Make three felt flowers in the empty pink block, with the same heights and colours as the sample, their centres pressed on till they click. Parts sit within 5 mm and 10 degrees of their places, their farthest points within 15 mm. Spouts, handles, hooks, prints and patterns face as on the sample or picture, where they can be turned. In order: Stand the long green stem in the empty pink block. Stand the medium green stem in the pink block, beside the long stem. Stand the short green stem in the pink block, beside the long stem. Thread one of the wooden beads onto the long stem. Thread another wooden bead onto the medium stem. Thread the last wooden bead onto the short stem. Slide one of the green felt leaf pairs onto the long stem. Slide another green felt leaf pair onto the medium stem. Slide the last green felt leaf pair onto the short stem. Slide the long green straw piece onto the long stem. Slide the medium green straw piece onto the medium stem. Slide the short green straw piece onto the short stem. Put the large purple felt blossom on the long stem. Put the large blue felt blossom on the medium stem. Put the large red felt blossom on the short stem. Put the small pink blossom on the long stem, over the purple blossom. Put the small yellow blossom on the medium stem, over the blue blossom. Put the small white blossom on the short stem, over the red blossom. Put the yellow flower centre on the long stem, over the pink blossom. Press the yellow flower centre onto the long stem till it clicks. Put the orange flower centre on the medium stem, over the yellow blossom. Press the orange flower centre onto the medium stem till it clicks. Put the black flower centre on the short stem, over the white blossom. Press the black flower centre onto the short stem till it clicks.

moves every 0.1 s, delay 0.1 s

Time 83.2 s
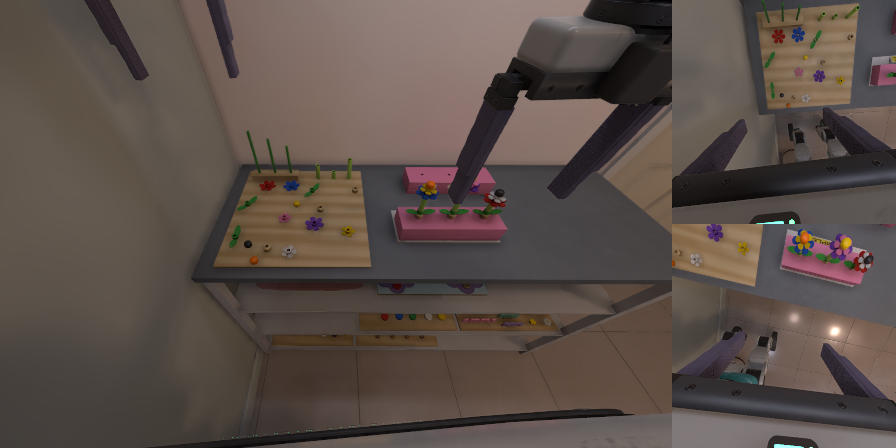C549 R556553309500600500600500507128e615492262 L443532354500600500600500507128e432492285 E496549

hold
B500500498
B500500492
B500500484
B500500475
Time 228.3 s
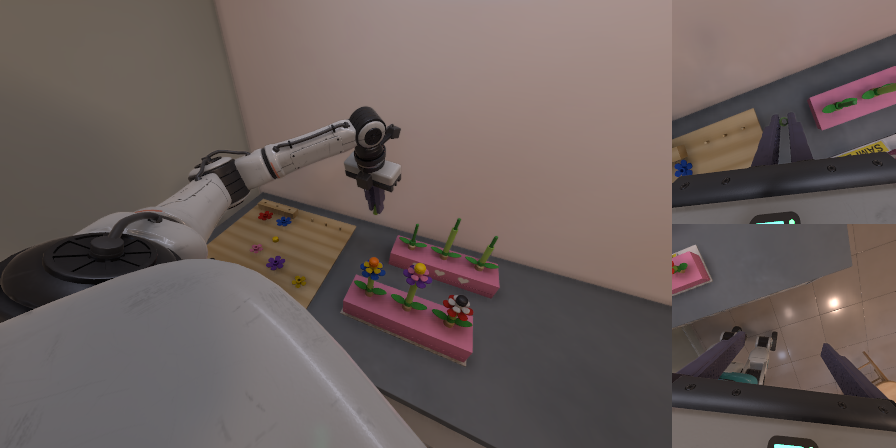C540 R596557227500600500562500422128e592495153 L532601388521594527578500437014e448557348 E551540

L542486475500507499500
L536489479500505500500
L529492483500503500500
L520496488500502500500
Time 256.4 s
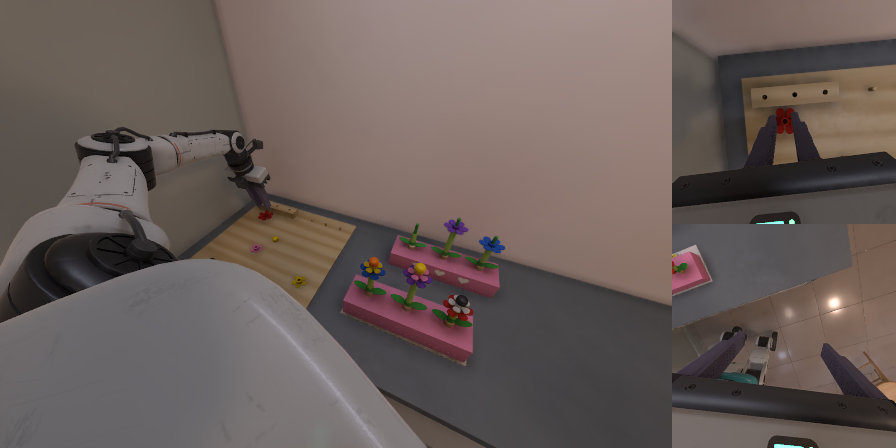C540 R596557227500600500562500422128e592495153 L436625426510596525593499464025e415543337 E551540

L500506500
L500513500501500501500
L501517501
L501516501500500500497
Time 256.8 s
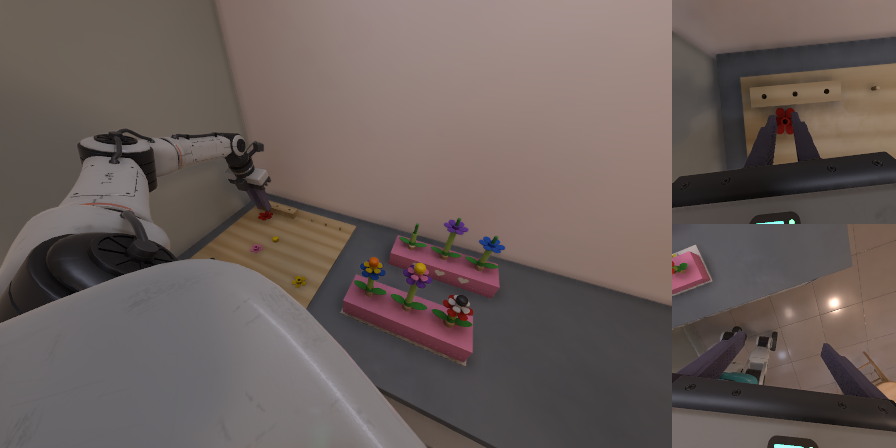C540 R596557227500600500562500422128e592495153 L435628426510596526593500464025e415543337 E551540

L500513500500500500496
L500509499
hold
hold
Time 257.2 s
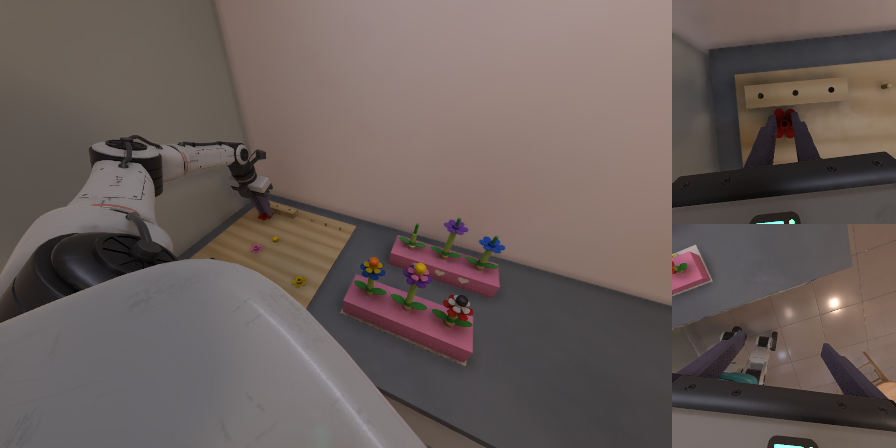C540 R596557227500600500562500422128e592495153 L436634426510596526593501464025e416546338 E551540

L499500500500500500497
hold
L500500500500500500497
hold
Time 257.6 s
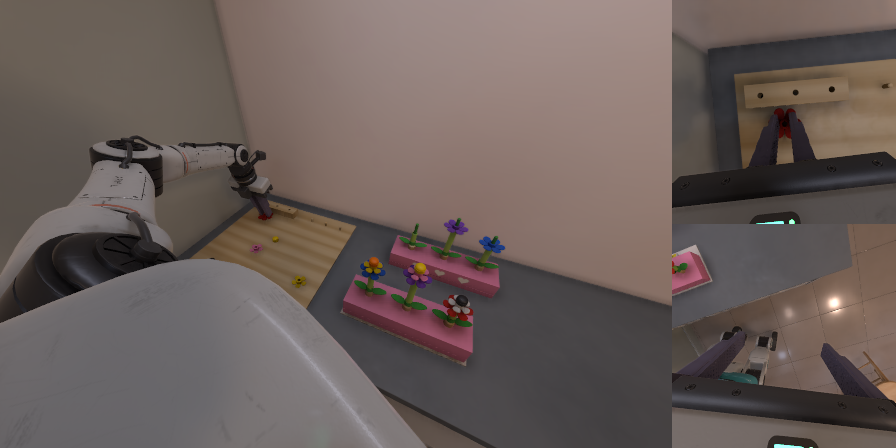C540 R596557227500600500562500422128e592495153 L436634426510596526593501464018e416546338 E551540

hold
L500492500
L502483499
L511473496500499500500
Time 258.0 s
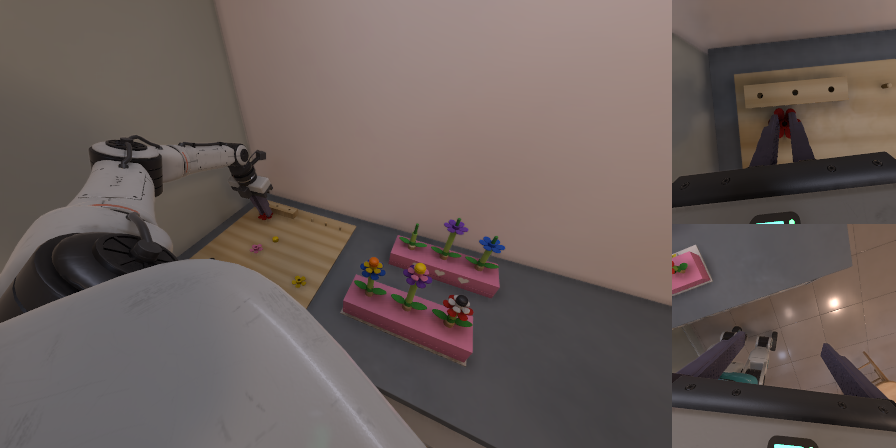C540 R596557227500600500562500422128e592495152 L436633426510596526593501463017e416545338 E551540

L522466491
L532464487
L539467483500499500500
L544471482
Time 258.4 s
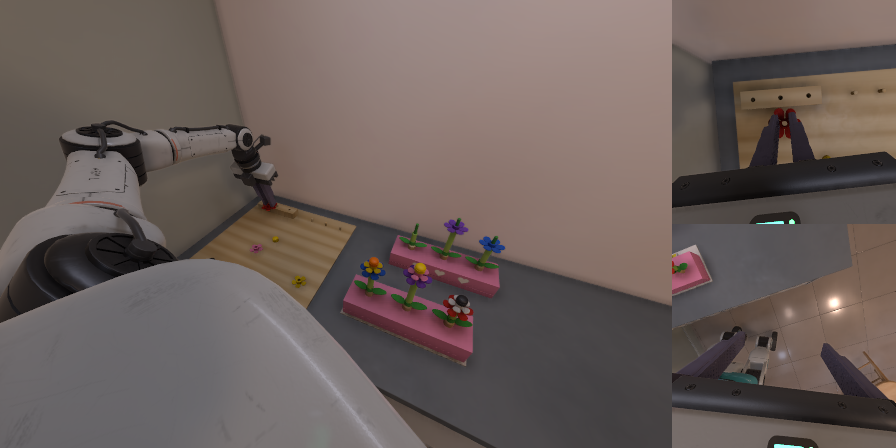C540 R596557227500600500562500422128e592495153 L444619422509596526593501464017e413539336 E551540

L546474481
L547477480499499499500
L548479480
L549481480
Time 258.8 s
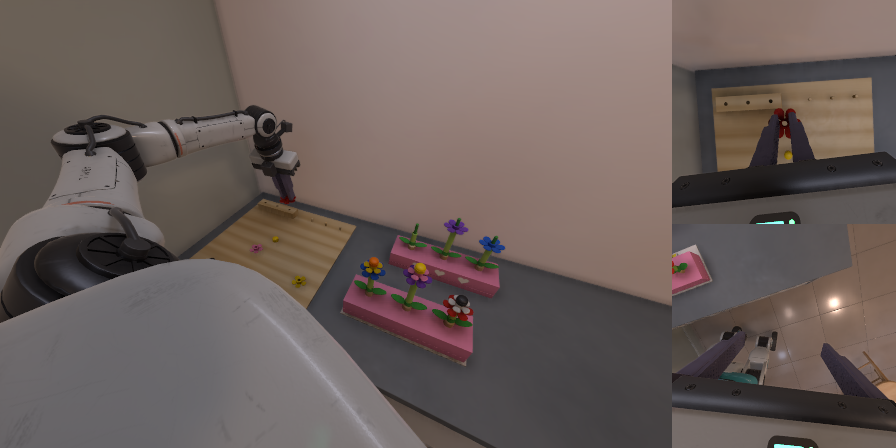C540 R596557227500600500562500422128e592495153 L464607414509596527594501466017e413539336 E551540

L549483480500499500500e518511513
L549484480
L550484479500499500500
L550486478499499500500
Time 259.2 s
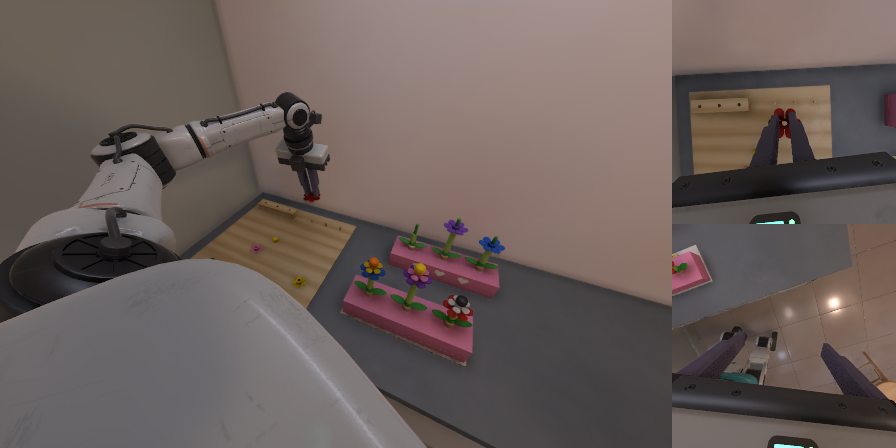C540 R596557227500600500562500422128e592495153 L485599405509596527594501467017e421544341 E551540

L550486479499499499500
L550487479500499499500
L550488479500499500500
L550489479500499500500e545503510
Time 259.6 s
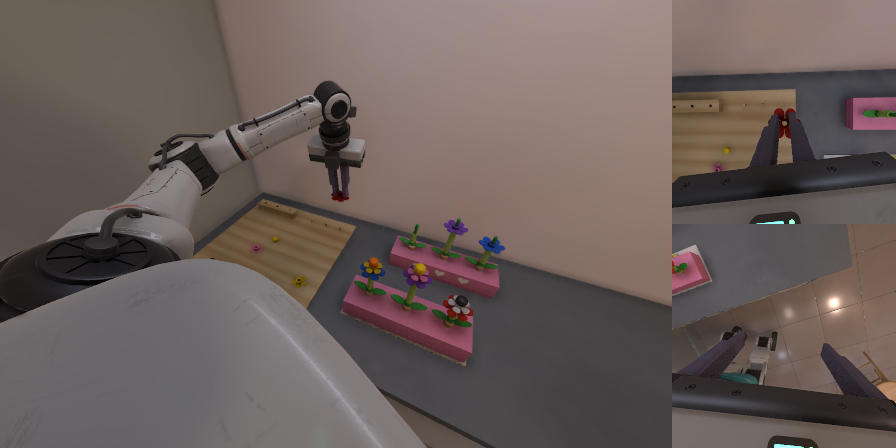C540 R596557227500600500562500422128e592495153 L507593396509596527595500469017e436550347 E551540

L551490479500499500500
L551491479
L551492479
L550494479500499499500
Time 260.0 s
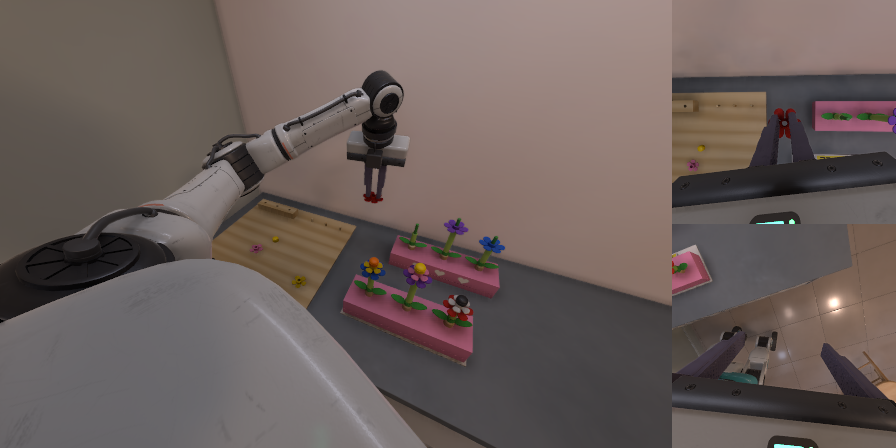C540 R596557227500600500562500422128e592495153 L529588386508596527596501470017e456551350 E551540

L549496479
L543499482
L534502486500500500500
L522506491
